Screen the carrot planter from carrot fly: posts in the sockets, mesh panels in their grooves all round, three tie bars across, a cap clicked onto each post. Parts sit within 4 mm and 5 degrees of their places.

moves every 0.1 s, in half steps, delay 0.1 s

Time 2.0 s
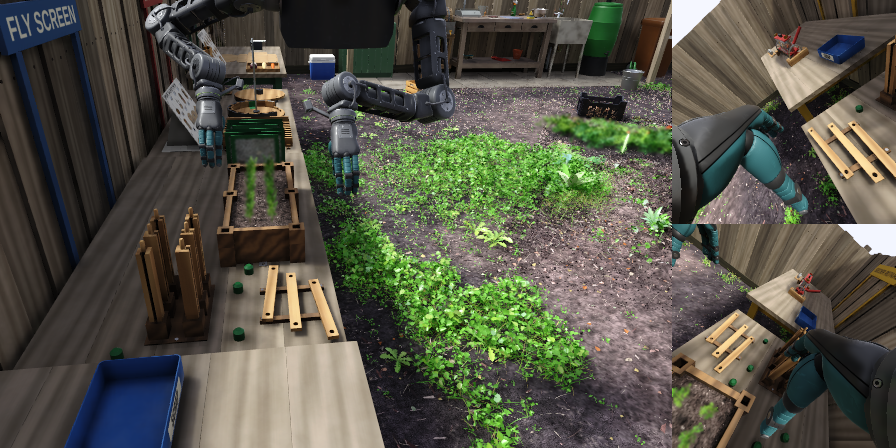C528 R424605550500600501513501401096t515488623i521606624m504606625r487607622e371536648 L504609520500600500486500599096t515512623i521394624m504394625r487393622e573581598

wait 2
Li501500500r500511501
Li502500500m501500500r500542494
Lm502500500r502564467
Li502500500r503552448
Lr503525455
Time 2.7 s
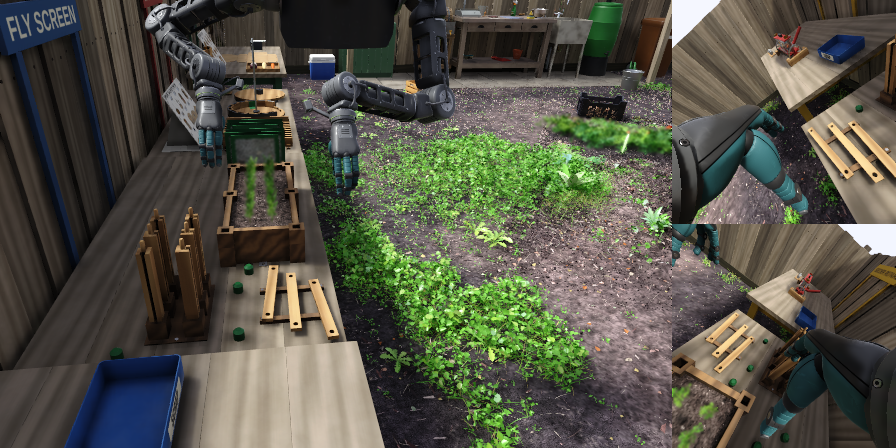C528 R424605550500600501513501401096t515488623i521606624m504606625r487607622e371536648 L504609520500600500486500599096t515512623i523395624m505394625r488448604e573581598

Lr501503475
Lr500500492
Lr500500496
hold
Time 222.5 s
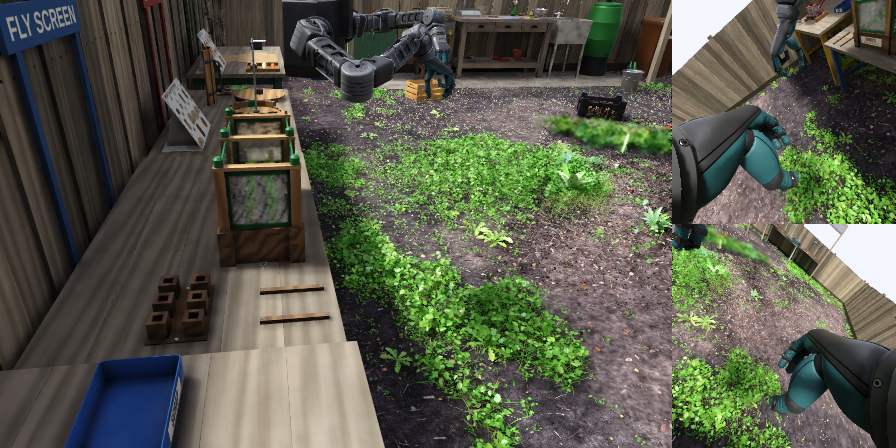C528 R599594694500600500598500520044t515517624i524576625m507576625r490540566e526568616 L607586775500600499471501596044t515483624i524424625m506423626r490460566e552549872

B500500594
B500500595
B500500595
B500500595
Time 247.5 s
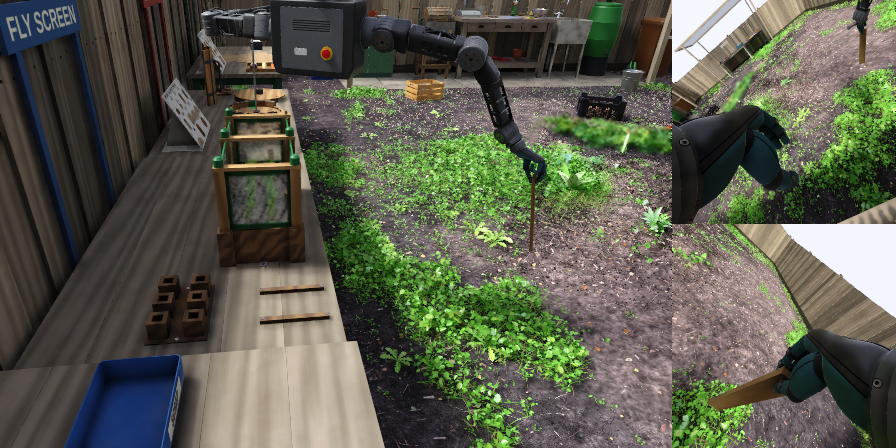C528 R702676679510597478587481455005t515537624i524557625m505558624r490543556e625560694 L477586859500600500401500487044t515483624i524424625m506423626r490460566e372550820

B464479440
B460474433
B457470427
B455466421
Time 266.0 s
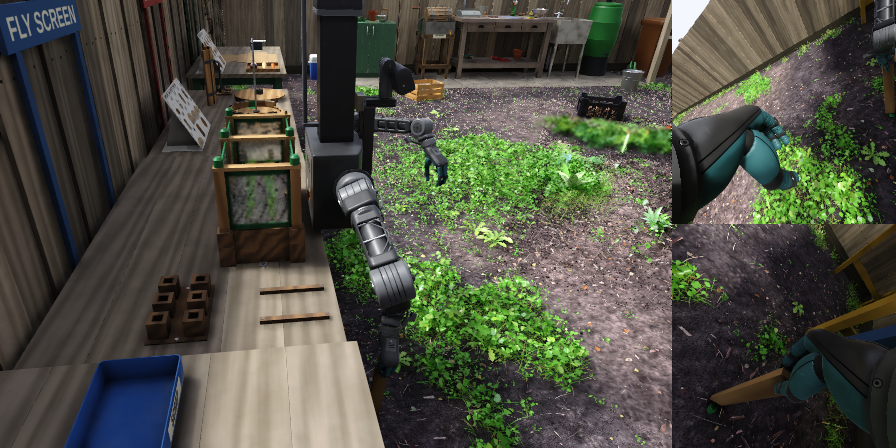C528 R543784537475594523508525404005t515537624i523557625m508557624r490543556e538666493 L604683700500600500440500580044t515483624i524424625m506423626r490460566e519647772

hold
hold
hold
hold
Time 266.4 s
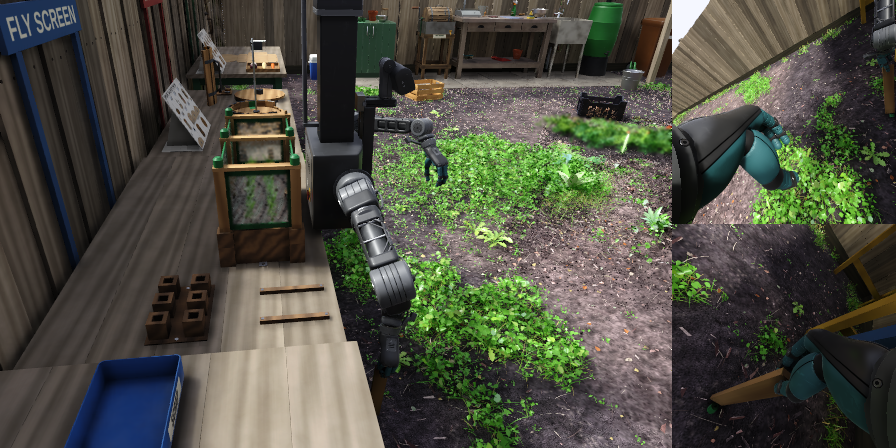C528 R543784537475594523508525404005t515537624i523557625m508557624r490543556e538666493 L604683700500600500440500580044t515483624i524424625m506423626r490460566e519647772

hold
hold
hold
hold
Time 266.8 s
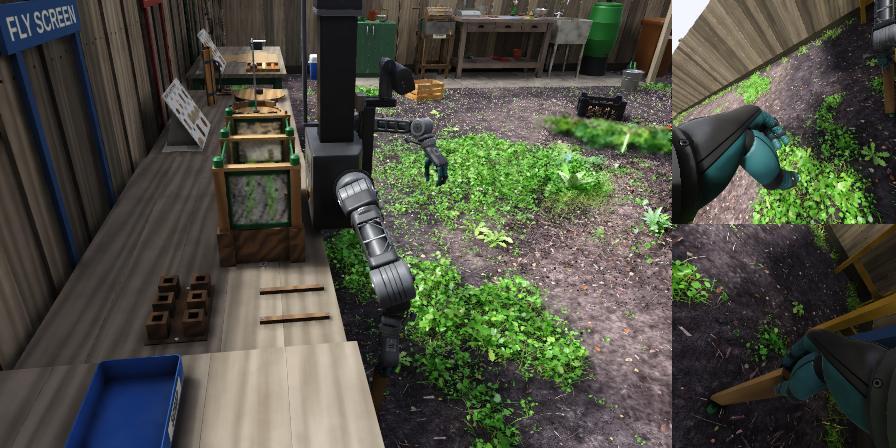C528 R543784537475594523508525404005t515537624i523557625m508557624r490543556e538666493 L604683700500600500440500580044t515483624i524424625m506423626r490460566e519647772

R500500502
R499500504
R499502504
R499504504
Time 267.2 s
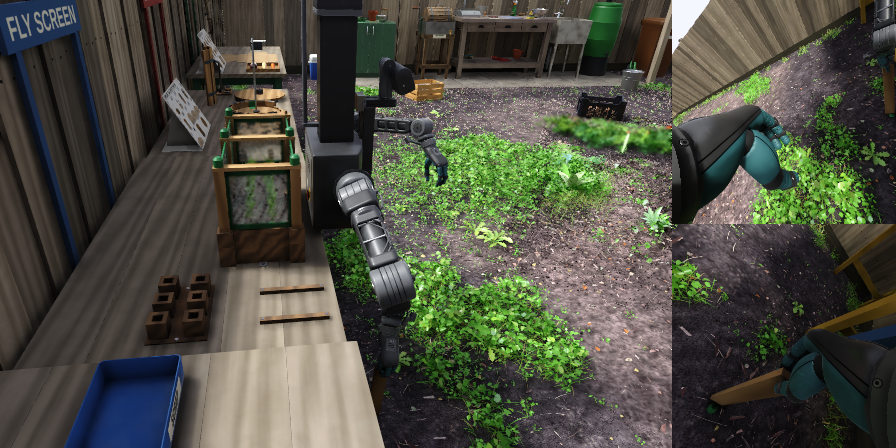C528 R543784538475594523508525404005t515537624i523557625m508557624r490543556e538666493 L604683700500600500440500580044t515483624i524424625m506423626r490460566e519647772

R500506500
R500504498
R501504496
R499506494
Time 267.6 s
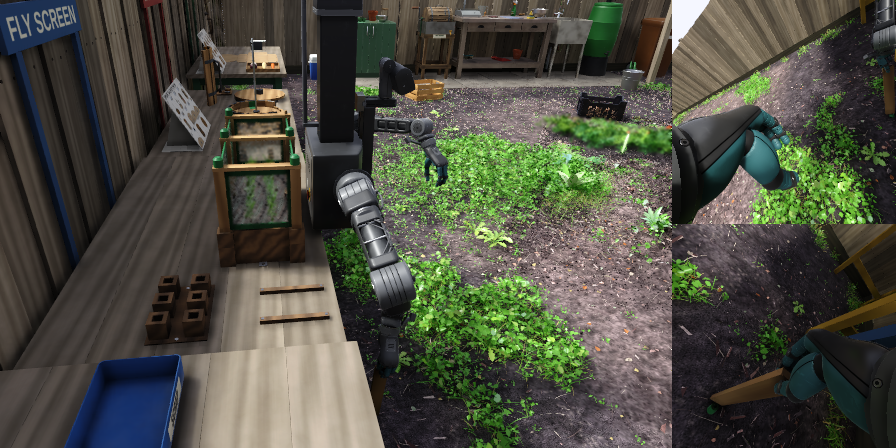C528 R543785538475594523508525404005t515537624i523557625m508557624r490543556e538667493 L604683700500600500440500580044t515483624i524424625m506423626r490460566e519647772

R499506494
R500506492
R502504492t509545471i495475487
R502504490
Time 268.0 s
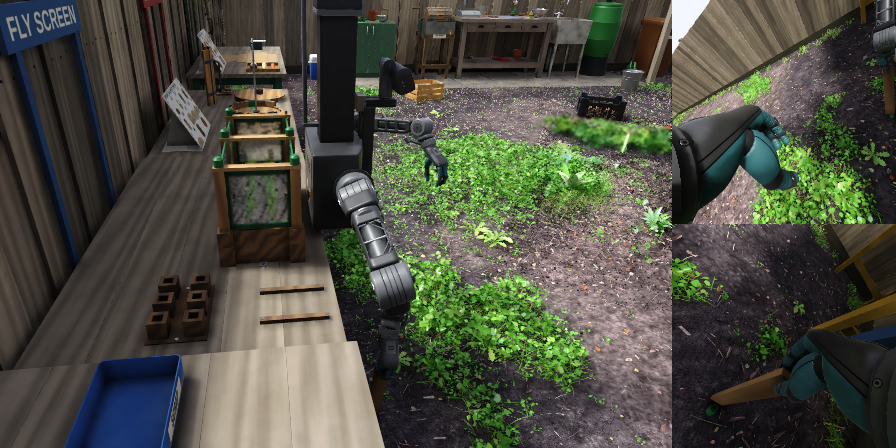C528 R543786537475594523508526404005t515537624i524557625m508557624r490543556e538667493 L604683700500600500440500580044t515483624i524424625m506423626r490460566e519647772

R500502490
R500502490
R500500492
R501500494
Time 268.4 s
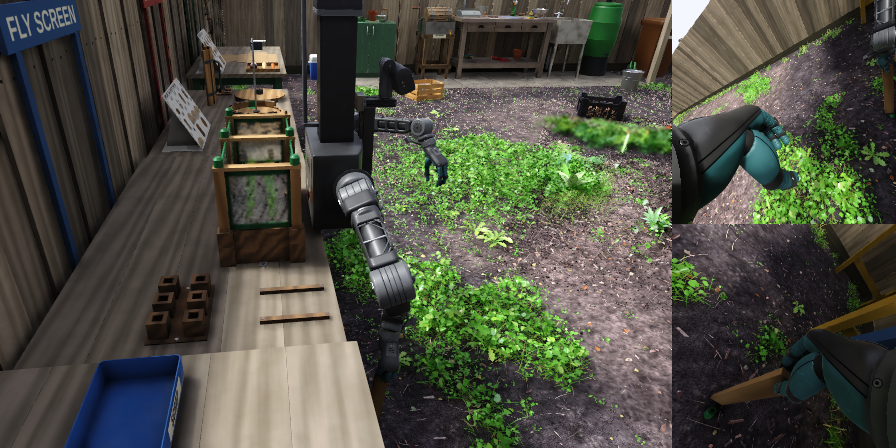C528 R543787535475594523508525404005t515537624i524557625m508557624r490543556e538666493 L604683700500600500440500580044t515483624i524424625m506423626r490460566e519647772

hold
R500500498
hold
hold
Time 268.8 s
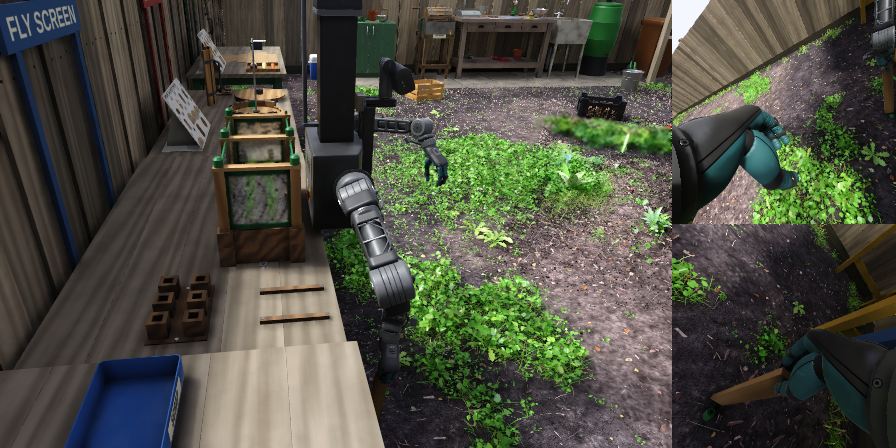C528 R543787534475594523508525404005t515537624i524557625m508557624r490543556e537666493 L604683700500600500440500580044t515483624i524424625m506423626r490460566e519647772

R500492502
R499488506
R500486510
R499488514
R499490516
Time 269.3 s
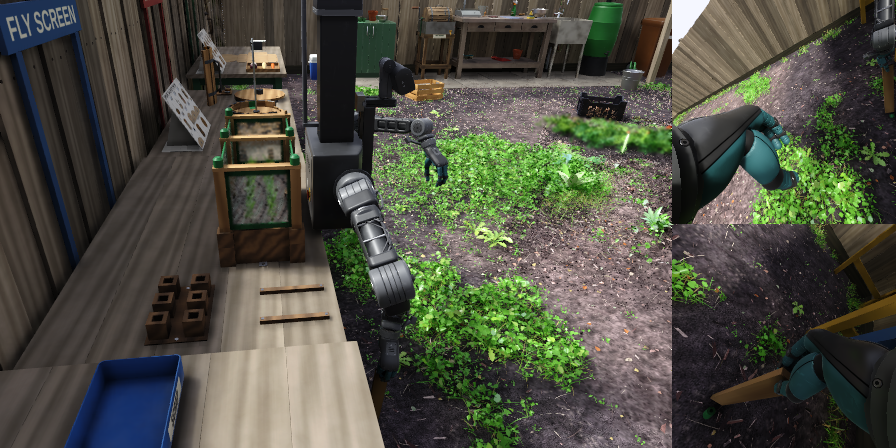C528 R543785535475594523508525404005t515537624i524557625m508557624r490543556e537666492 L604683700500600500440500580044t515483624i524424625m506423626r490460566e519647772

R497496516
R497498516
R497500516
R497500514
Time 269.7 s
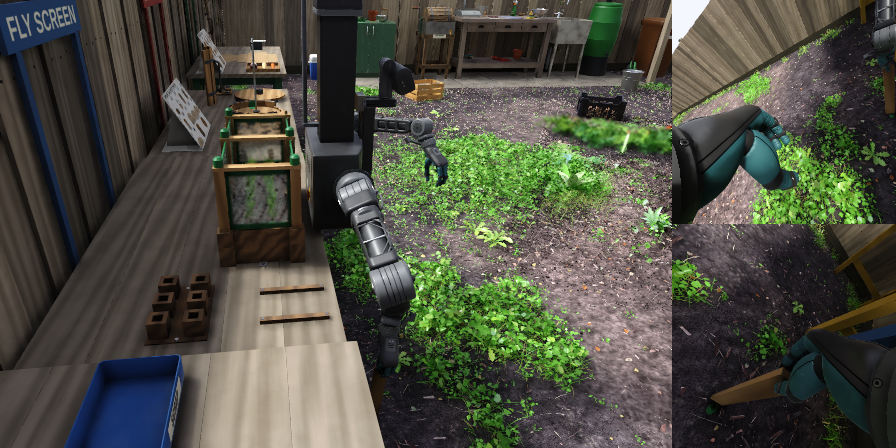C528 R543784538475594523508525404005t515537624i524557625m508557624r490543556e538667493 L604683700500600500440500580044t515483624i524424625m506423626r490460566e519647772

R498500512
R498498508
hold
hold
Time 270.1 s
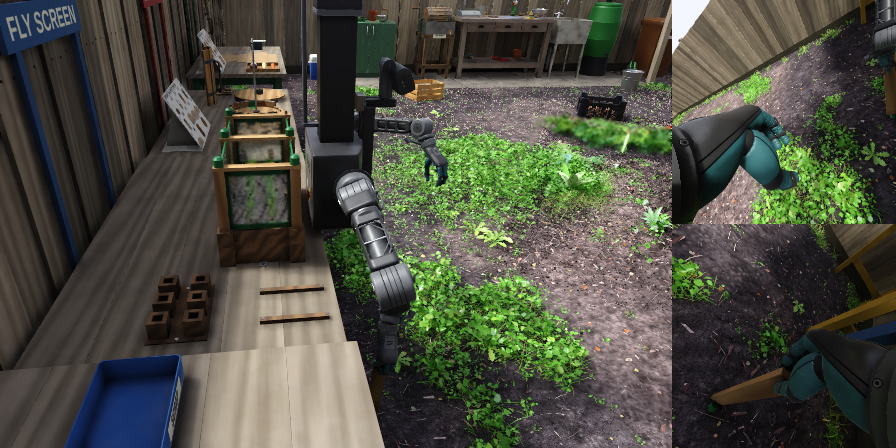C528 R542784541475594523508525404005t515537624i524557625m508557624r490543556e538668493 L604683700500600500440500580044t515483624i524424625m506423626r490460566e519647772

hold
B500502500
B500508500
B500518500
B500528500
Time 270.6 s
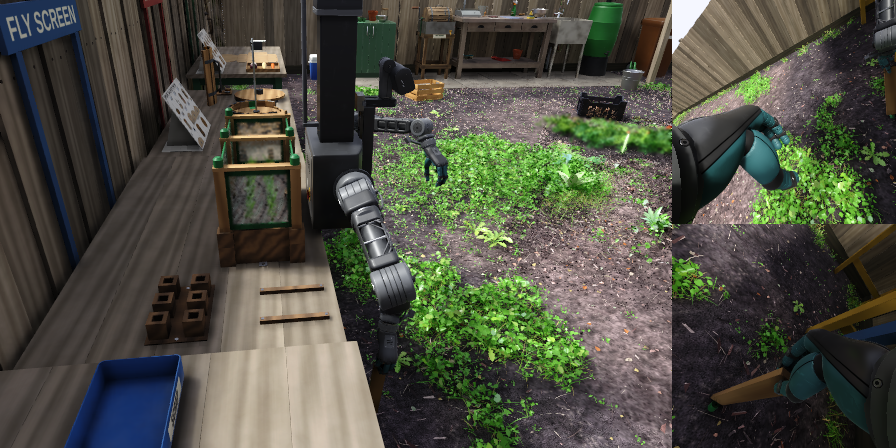C528 R542783542475594523508525404005t515537624i524557625m508557624r490543556e538668496 L604684702500600499440501580044t515483624i524424625m506423626r490460566e519647775

B500538500
B499547500
B499555500
B499561500
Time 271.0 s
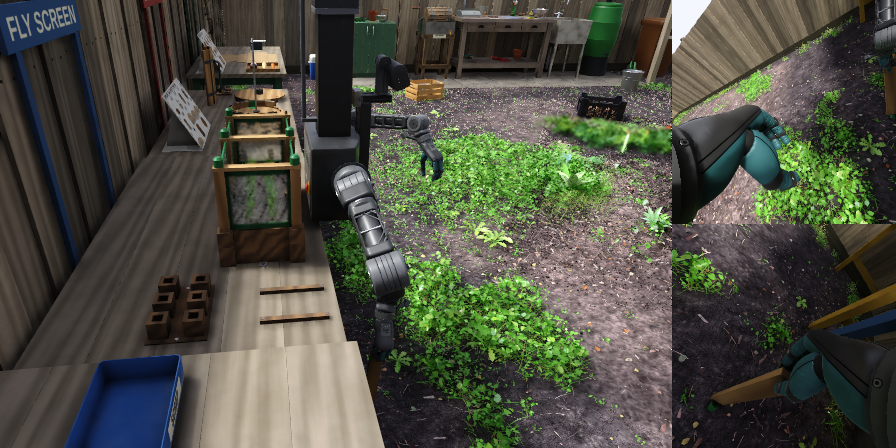C528 R540784560475594523508525404005t515537624i524557625m508557624r490543556e535668514 L601684720500600500440500580044t515483624i524424625m506423626r490460566e516647793

B500566499
B499570499
B499573500
Ri495476488m497479488 B499575500
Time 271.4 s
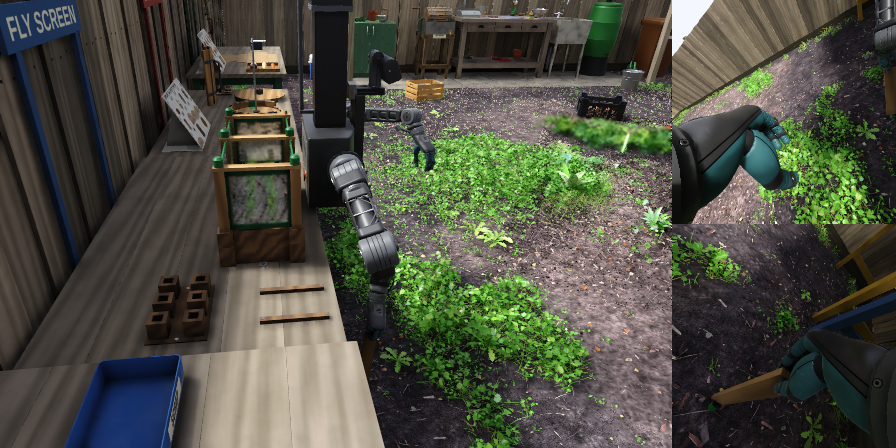C528 R536784588475594523507525404005t515537624i524557625m508557624r490543556e532668541 L598683747500600500440501580044t515483624i524424625m506423626r490460566e513647820

B499576500
R502500500 B499575499
B499572500
B499568500
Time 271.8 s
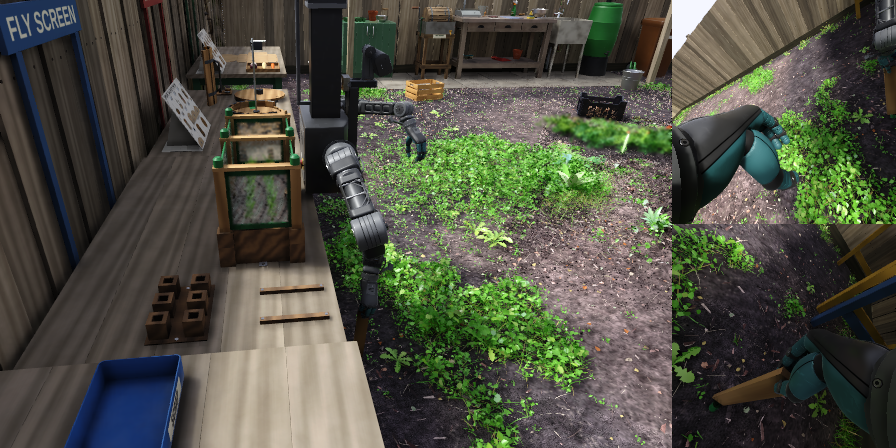C528 R532784618475594523507526404005t515537624i524557625m506557624r490543556e528668571 L594683777500600500440500580044t515483624i524424625m506423626r490460566e509647850

B499562500
B500556500
B500549500
B499541500
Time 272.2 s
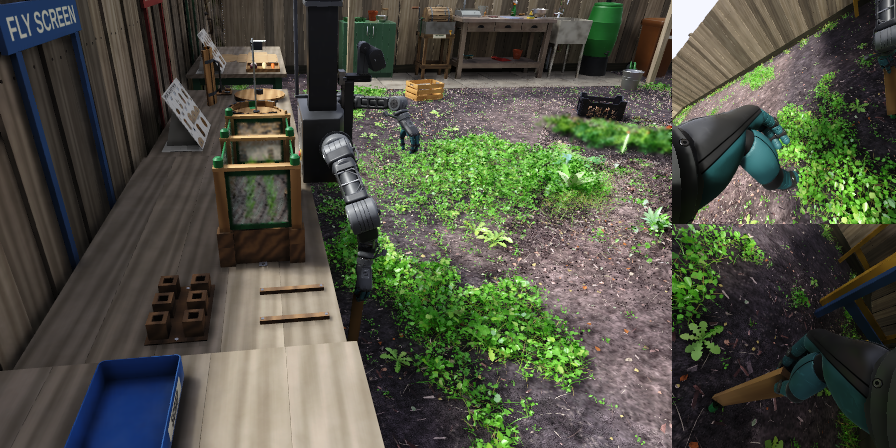C528 R529784641475594523507526404005t515537624i524557625m506557624r490543556e525668594 L591683801500600500440500580044t515483624i524424625m506423626r490460566e506647873

B499532499
B500522500
B500512500
hold
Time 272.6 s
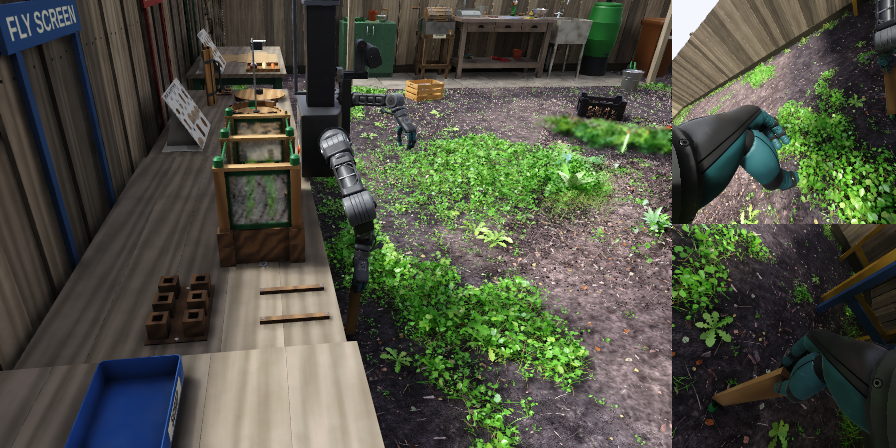C528 R527784652475594523507526404005t515537624i524557625m506557624r490543556e523668604 L589683811500600500440500580044t515483624i524424625m506423626r490460566e505647883

hold
hold
hold
hold
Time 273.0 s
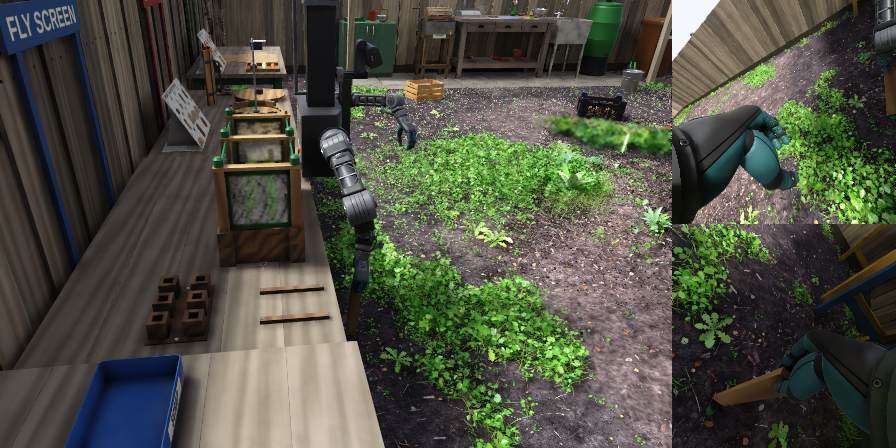C528 R527784650475594523507525404005t515537624i524557625m506557624r490543556e523668603 L589684809500600500440501580044t515483624i524424625m506423626r490460566e505647882

hold
hold
hold
R501482496t507545471i495475487m499480488
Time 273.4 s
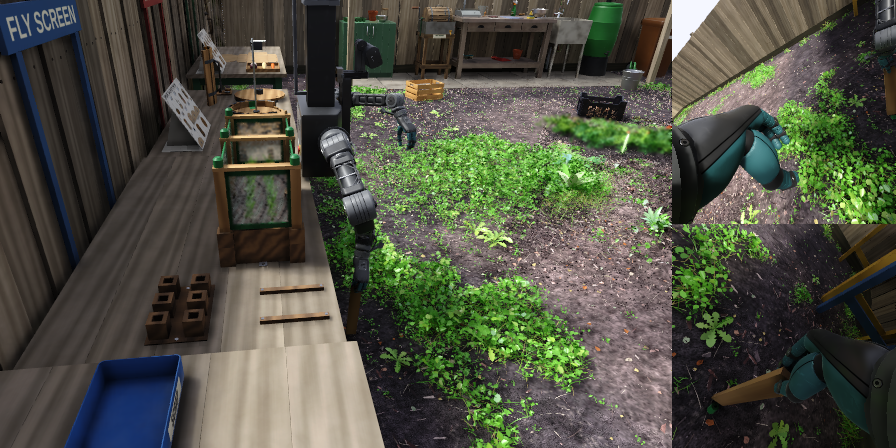C528 R527784651475594523507525404005t515537624i524557625m506557624r490543556e523668603 L589683810500600500440500580044t515483624i524424625m506423626r490460566e505647883

R500468498
R498462508
R496470520
R495482536
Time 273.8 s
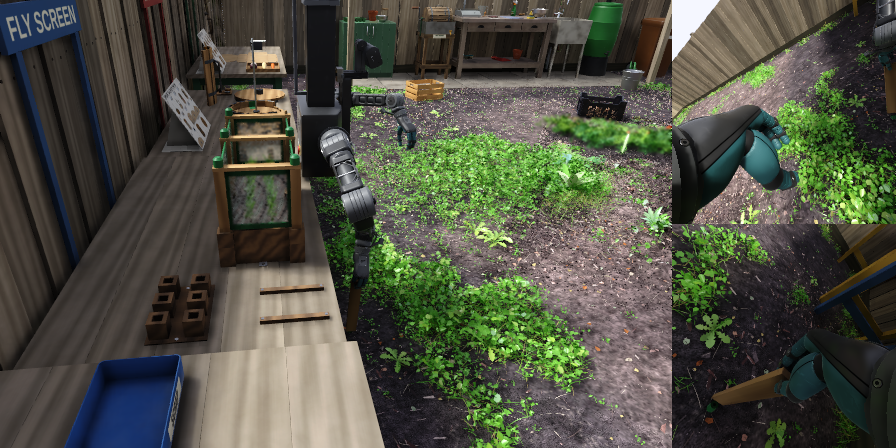C528 R527778652475594523507525404005t515537624i524557625m506557624r490543556e522665602 L589683810500600500440501580044t515483624i524424625m506423626r490460566e505647883

R494492548
R495498554
R494502552
R494512538
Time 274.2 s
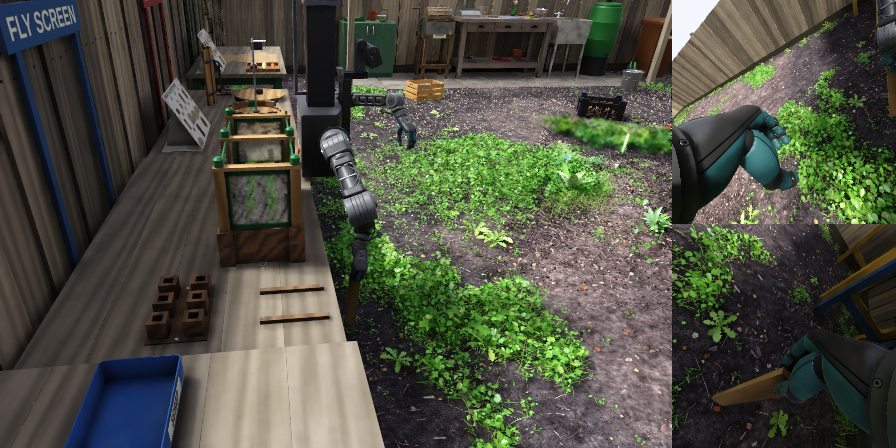C528 R526777662475594523507525404005t515537624i524557625m506557624r490543556e525672605 L589683810500600500440500580044t515483624i524424625m506423626r490460566e505647883

R495522524
R498528510
R500528502
R500526498
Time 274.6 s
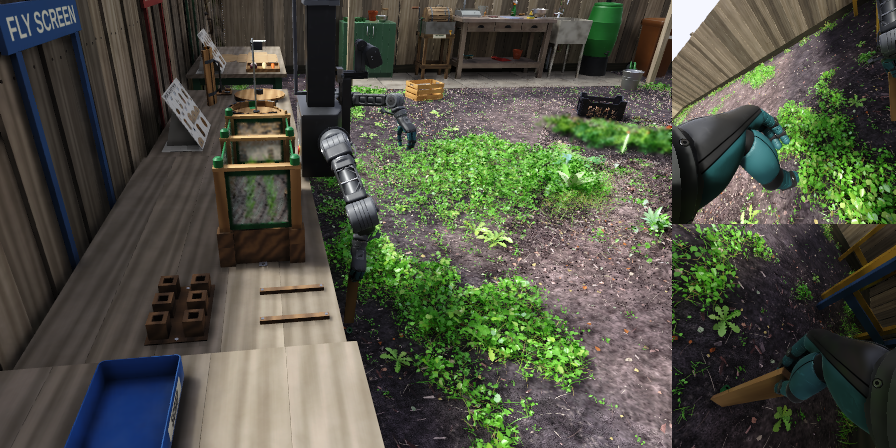C528 R525782665475594523507525404005t515537624i524557625m506557624r490543556e526677608 L589683810500600500440500580044t515483624i524424625m506423626r490460566e505647883

R501524496
R502518492
R502510488
R503502486
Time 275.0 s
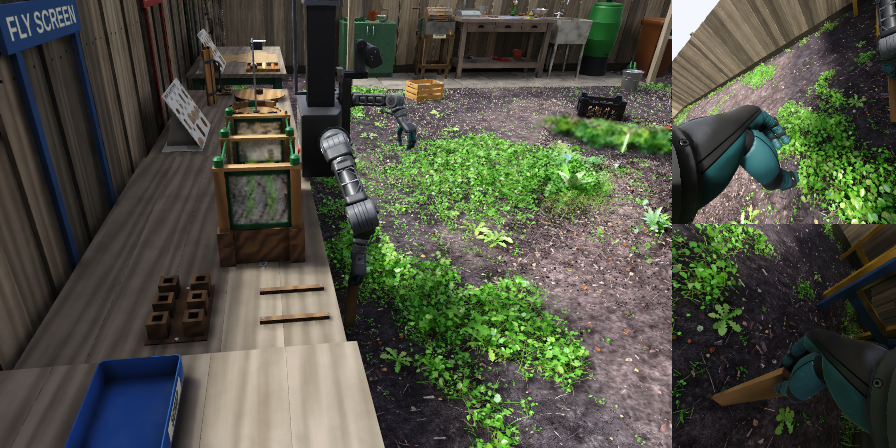C528 R526786664475594523507525404005t515537624i524557625m506557624r490543556e526679608 L589683810500600500440500580044t515483624i524424625m506423626r490460566e505647883

R502498488
R502496490
R502494492
R501494494
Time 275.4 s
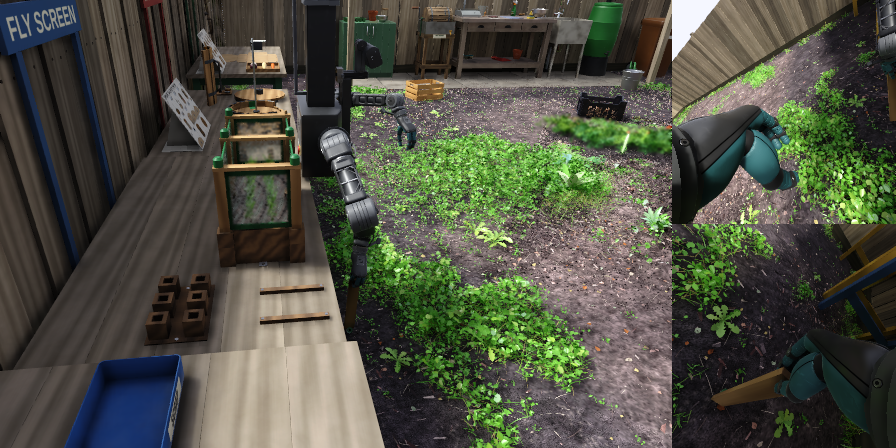C528 R526785662475594523507525404005t515537624i524557625m506557624r490543556e525677607 L589683810500600500440500580044t515483624i524424625m506423626r490460566e505647883

R501494494
R499494494
R500494492
hold
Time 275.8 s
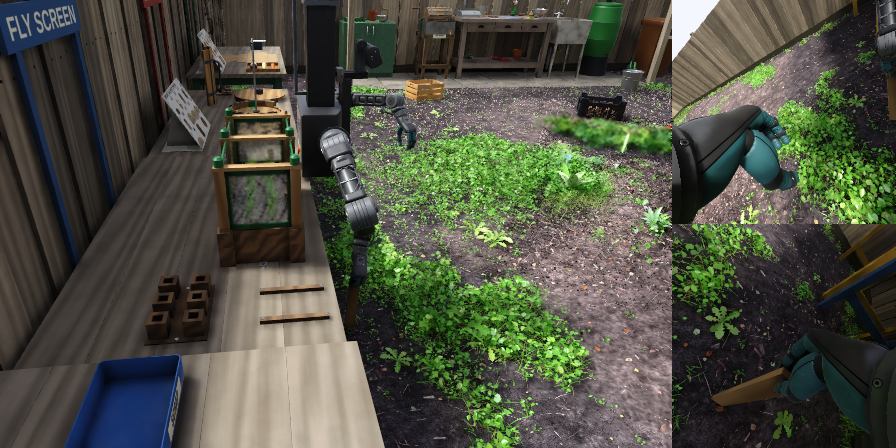C528 R526784660475594523507525404005t515537624i524557625m506557624r490543556e525675607 L589683810500600500440500580044t515483624i524424625m506423626r490460566e505647883

hold
hold
hold
hold
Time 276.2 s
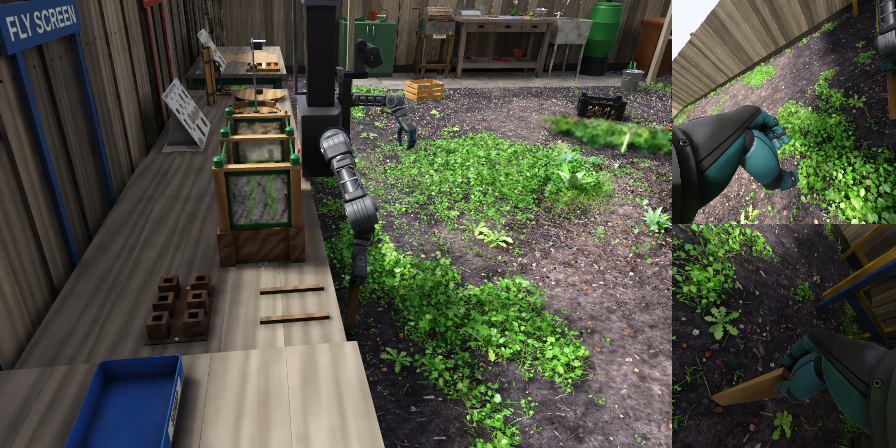C528 R526784660475594523507525404005t515537624i524557625m506557624r490543556e525675606 L589683810500600500440500580044t515483624i524424625m506423626r490460566e505647883

hold
hold
hold
hold
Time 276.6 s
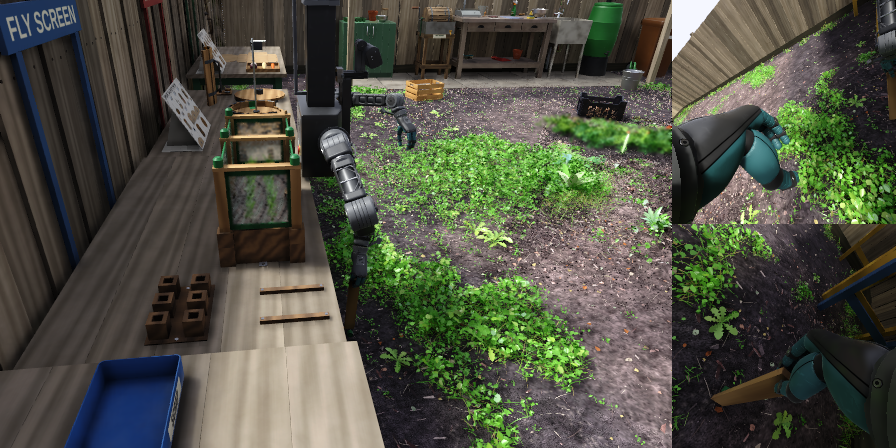C528 R526784660475594523507525404005t515537624i524557625m506557624r490543556e525675606 L589683810500600500440500580044t515483624i524424625m506423626r490460566e505647883

hold
hold
R501502494
R500504490
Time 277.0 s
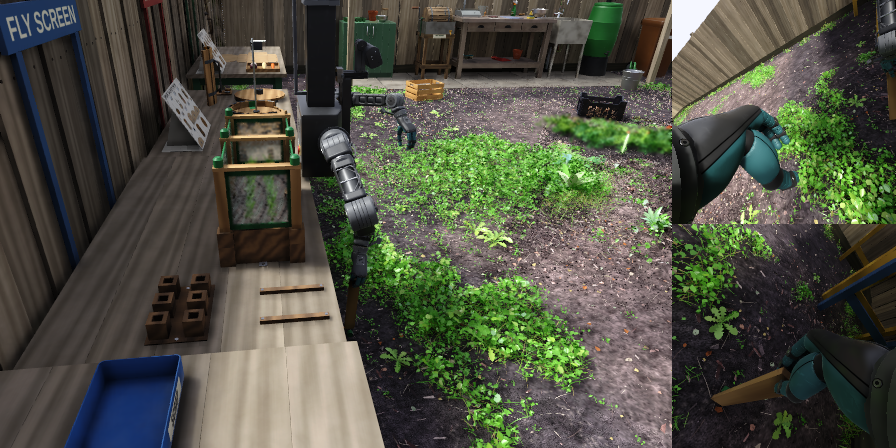C528 R526784660475594523507525404005t515537624i524557625m506557624r490543556e525675606 L589683810500600500440500580044t515483624i524424625m506423626r490460566e505647883

R501504486
R501502486
R501498486
R500494488
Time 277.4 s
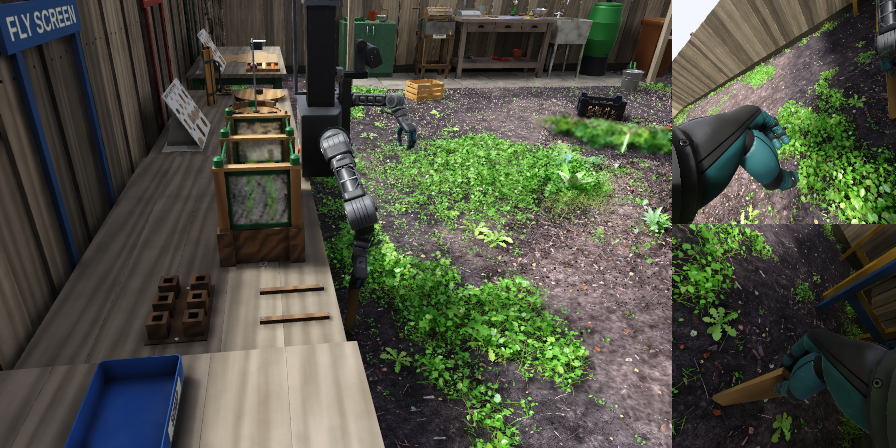C528 R526785657475594523507525404005t515537624i524557625m506557624r490543556e524673606 L589683810500600500440500580044t515483624i524424625m506423626r490460566e505647883

R500492490
R502492492
R502492492
R502492490
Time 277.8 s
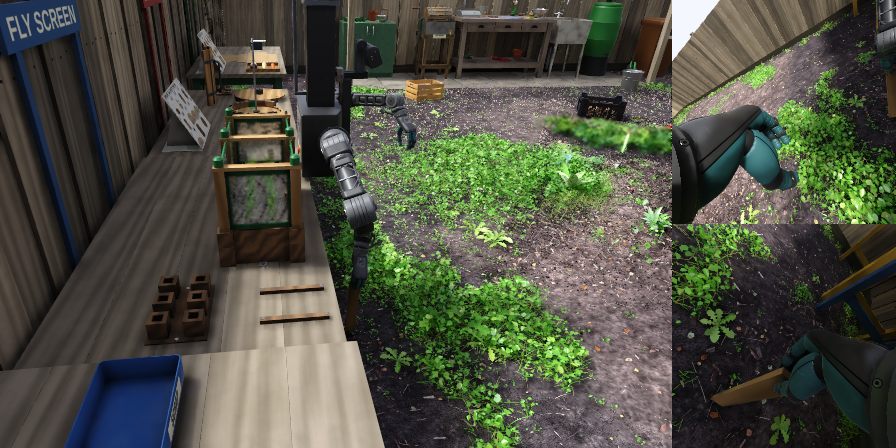C528 R526783655475594523507525404005t515537624i524557625m506557624r490543556e523671605 L589683810500600500440500580044t515483624i524424625m506423626r490460566e505647883

R500494490
R500494490
R500492490
R502492490
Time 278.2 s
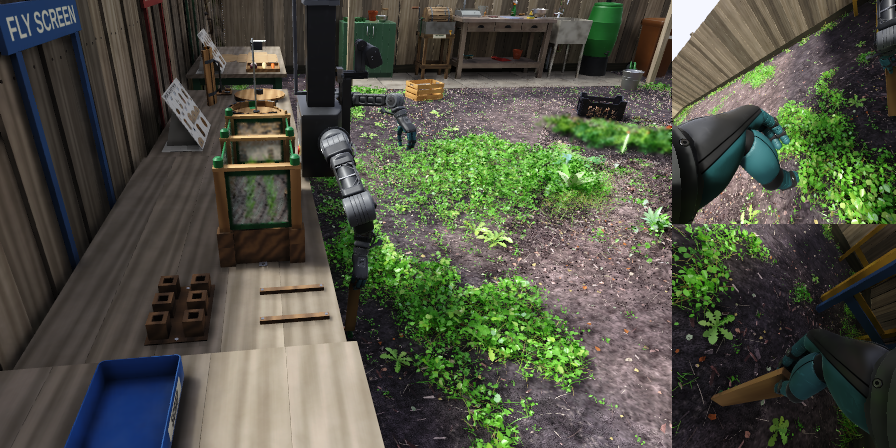C528 R526782653475594523507525404005t515537624i524557625m506557624r490543556e523669604 L589683810500600500440500580044t515483624i524424625m506423626r490460566e505647883

R502492490
R502494490
R500494490
R500496488
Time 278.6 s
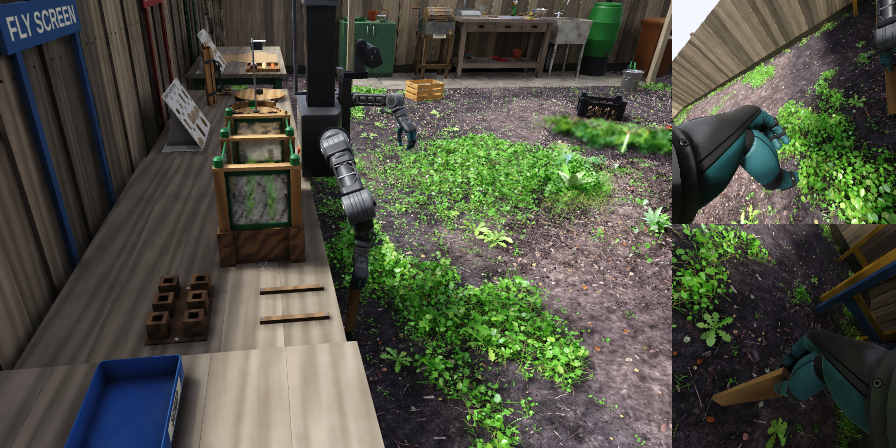C528 R527781651475594523507525404005t515537624i524557625m506557624r490543556e522667603 L589683810500600500440500580044t515483624i524424625m506423626r490460566e505647883

R501494484
R502488480
R502474478t506545471m499480489
R505462475
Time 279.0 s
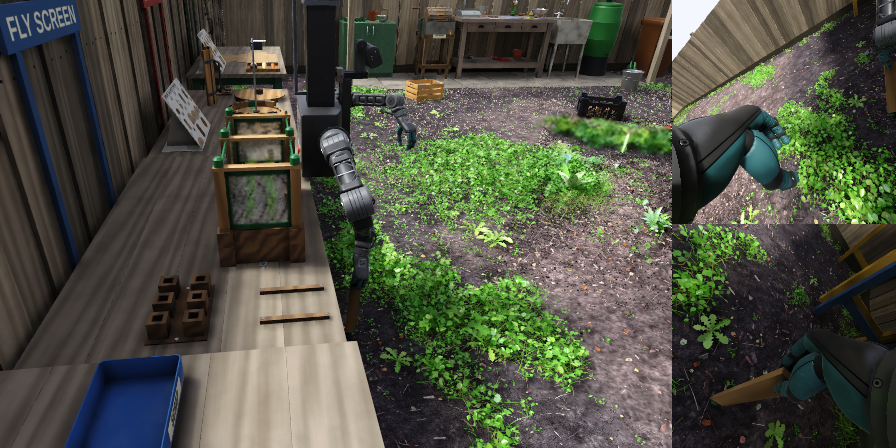C528 R527778648475594523507525404005t515537624i524557625m506557624r490543556e520662601 L589683810500600500440500580044t515483624i524424625m506423626r490460566e505647883

R507456465
R507458456
R505466446
R508474442
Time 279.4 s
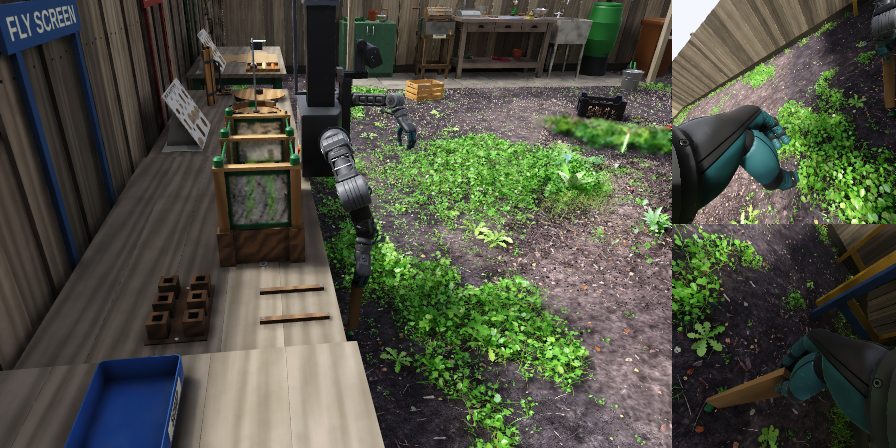C528 R528770640475594523507525404005t514537624i524557625m506558625r490543556e516650599 L590683810500600500440501580044t515483624i524424625m506423626r490460566e505647883

R507480444
R508484453
R504490470
hold
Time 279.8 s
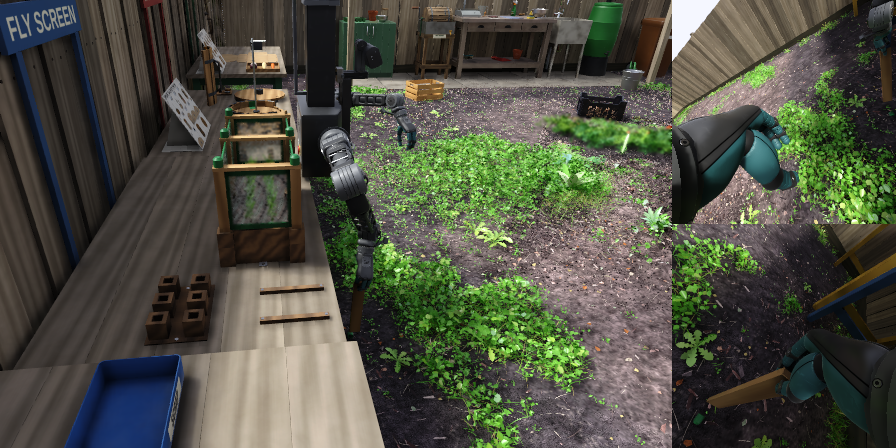C528 R529766630475594523507525404005t514537624i524557625m506558625r490543556e513642598 L589683810500600500440501580044t515483624i524424625m506423626r490460566e505647883

hold
hold
R495508524t508545471m498479487
R490518547
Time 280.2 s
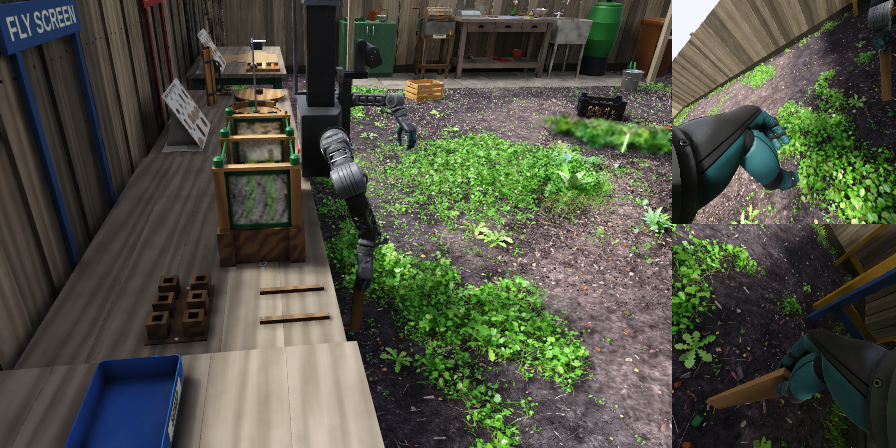C528 R529767631475594523507525404005t514537624i524557625m507558625r490543556e513643598 L589683810500600500440500580044t515483624i524424625m506423626r490460566e505647883

R488526569
R487528573
R485528574
R486528571
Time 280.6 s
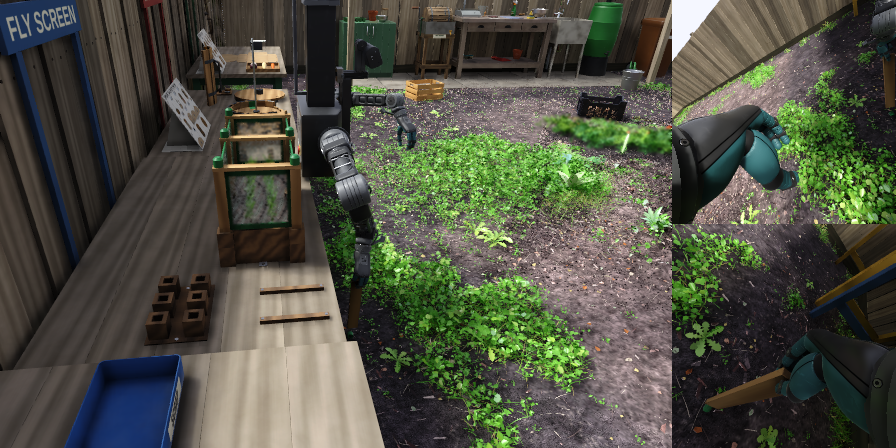C528 R527773645475594523507525404005t514537624i524556625m508558625r490543556e518656600 L590683810500600500440500580044t515483624i524424625m506423626r490460566e505647883

R487532563e529570520
R492534549
R496536530
R498536512t509545471i495476488m497478487
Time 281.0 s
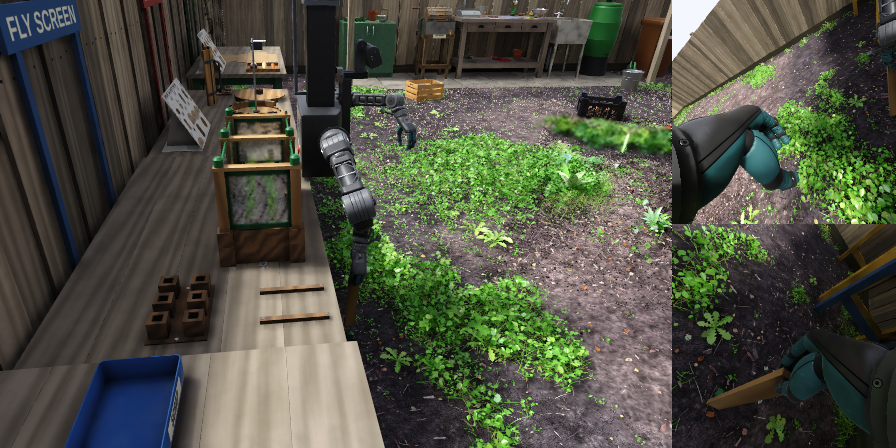C528 R525779656475594523507525404005t514537624i524556625m508558625r490543556e523669604 L590683810500600500440500580044t515483624i524424625m506423626r490460566e505647883

R498536500
R501532496
R502524492
R502514488
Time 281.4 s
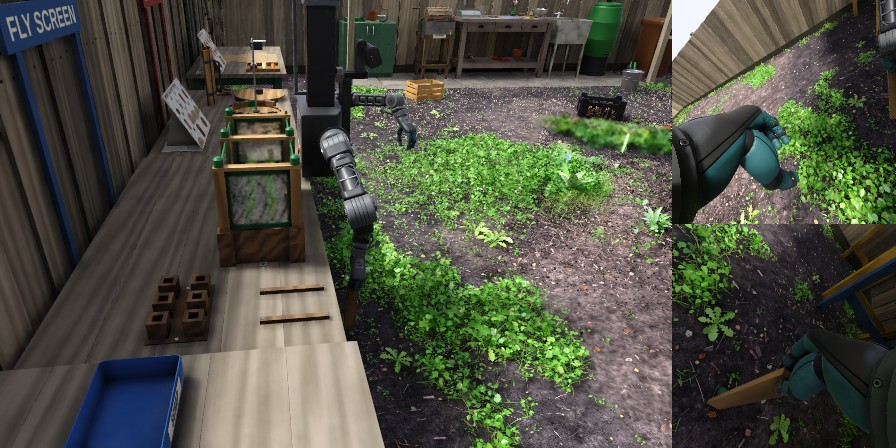C528 R525786655475594523507525404005t514537624i523557625m506558625r490543556e524673605 L589683810500600500440500580044t515483624i524424625m506423626r490460566e505647883

R501506484
R501500484
R501496486
R502494488
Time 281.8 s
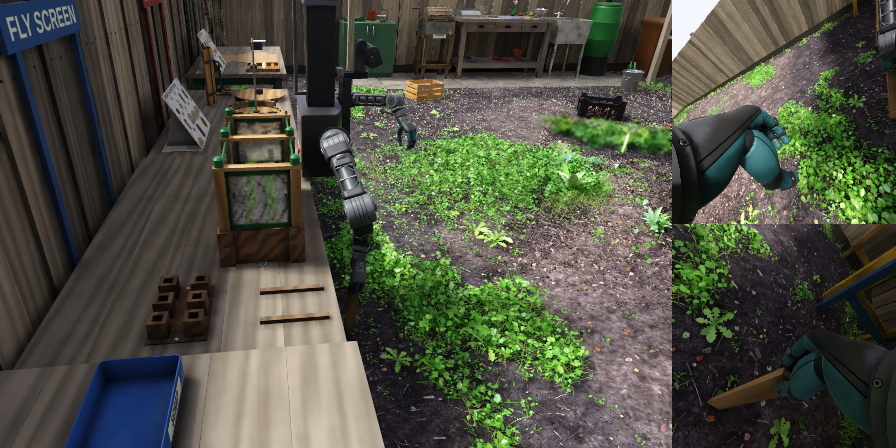C528 R525787652475594523507525404005t514537624i523557625m506558625r490543556e523671605 L589684810500600500440500580044t515483624i524424625m506423626r490460566e505647883

R502492490
R502492490
R502492490
R502492490
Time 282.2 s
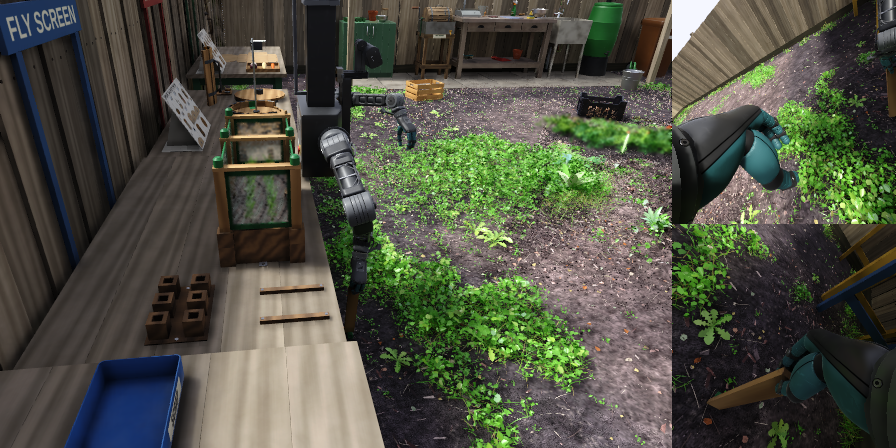C528 R525785650475594523507525404005t514537624i523557625m506558625r490543556e523669604 L589683810500600500440500580044t515483624i524424625m506423626r490460566e505647883

R502492490
R502494490
R502494490
R500492490
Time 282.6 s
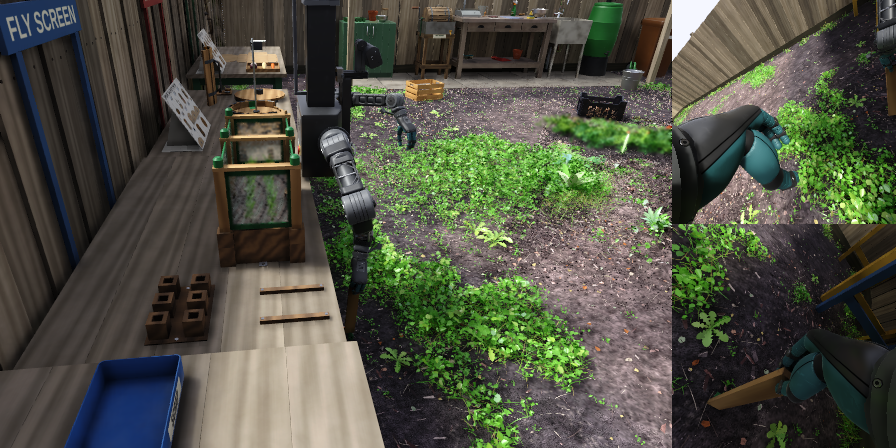C528 R526784649475594523507525404005t514537624i523557625m506558625r490543556e522667603 L589683810500600500440500580044t515483624i524424625m506423626r490460566e505647883

R500492490
R502494490
R502494490t510545471
R502494488
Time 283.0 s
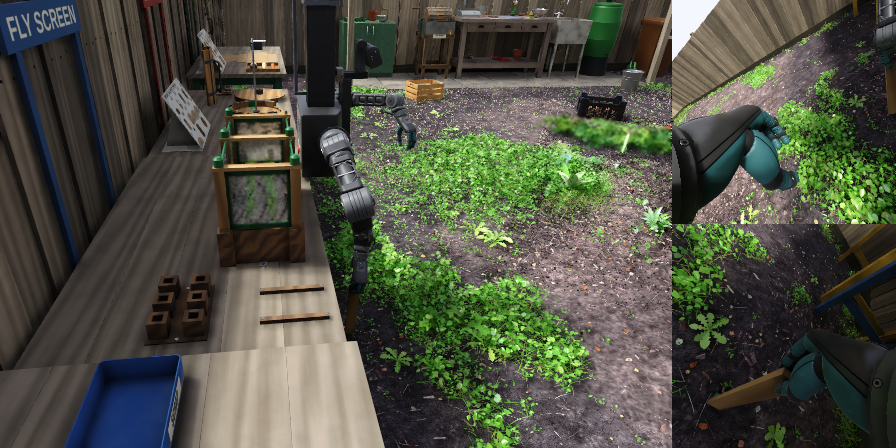C528 R526783646475594523507525404005t514537624i523557625m506558625r490543556e521665602 L589683810500600500440500580044t515483624i524424625m506423626r490460566e505647883

R502496488
R503498486
R501500486
R501500486
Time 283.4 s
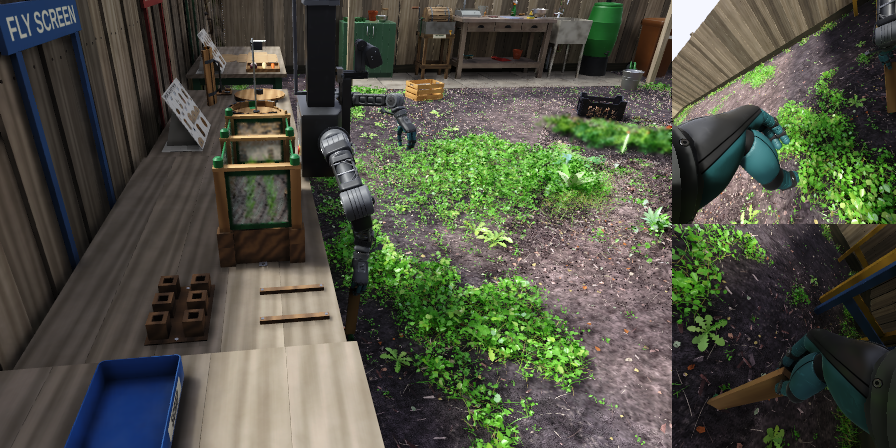C528 R526782644475594523507525404005t514537624i523557625m506558625r490543556e520663601 L589683810500600500440500580044t515483624i524424625m506423626r490460566e505647883

R500500488
R503498486
R503498486
R503492484
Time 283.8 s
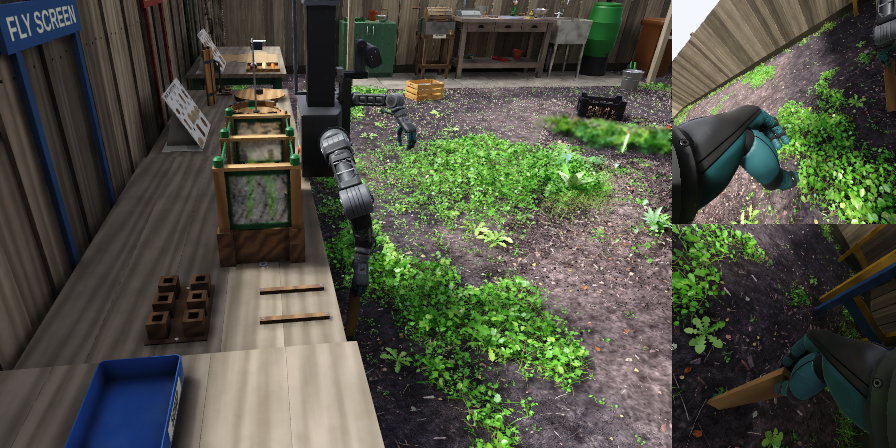C528 R526782641475594523507525404005t514537624i523557625m506558625r490543556e520661601 L589683810500600500440500580044t515483624i524424625m506423626r490460566e505647883

R502478482
R502462478
R504454470
R506452462
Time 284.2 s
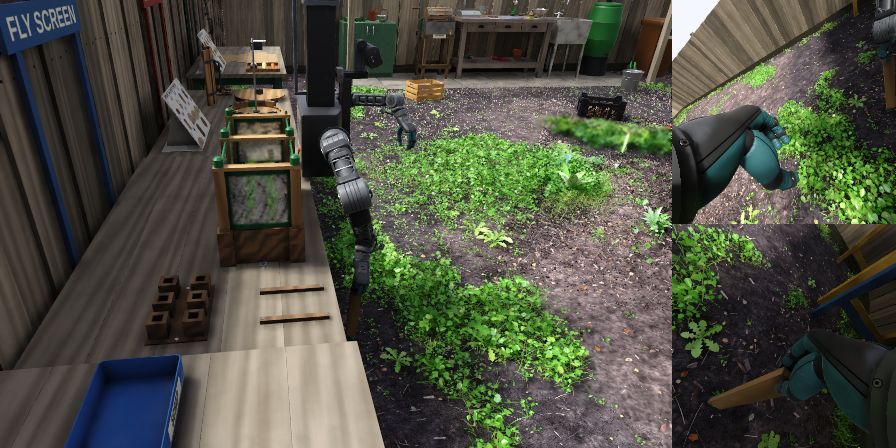C528 R527776637475594523507525404005t514537624i523557625m506558625r490543556e517653599 L589683810500600500440500580044t515483624i524424625m506423626r490460566e505647883

R506458452
R507464446
R509472445
R508476453
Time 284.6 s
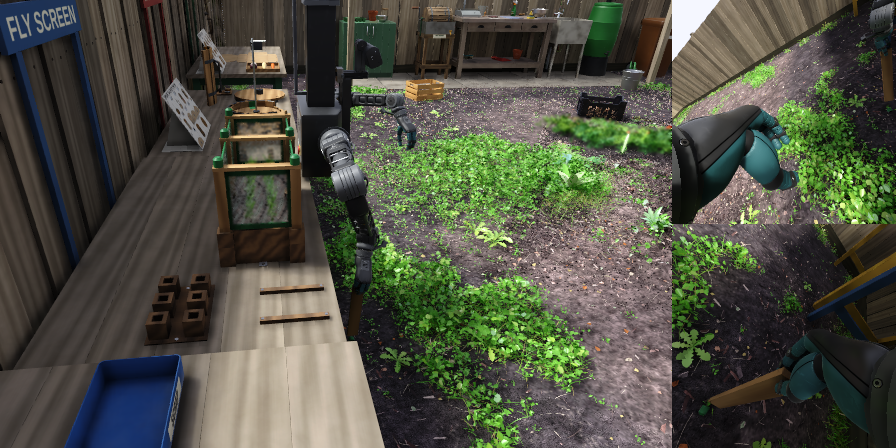C528 R528768627475594523507525404005t514537624i523557625m506558625r490543556e513641598 L589683810500600500440501580044t515483624i524424625m506423626r490460566e505647883

R504486472
R502494490
hold
hold
